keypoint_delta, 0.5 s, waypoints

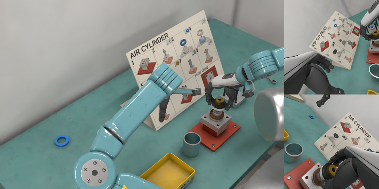R 260 869 948, 0 100 0, -82 0 57, 42, tips 15 18 125, 24 75 126, 6 75 126. L 51 785 832, 0 100 0, 21 0 -98, 60, tips 15 -9 125, 21 -85 126, 4 -84 126. Base. Camera 1005, 0 66 75, 100 0 0

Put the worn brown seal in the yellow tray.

R603465520484499504516499498t501513498i499493499m500494499 L633535574486501503516501497t500500499i500500500m500500500 B500500500
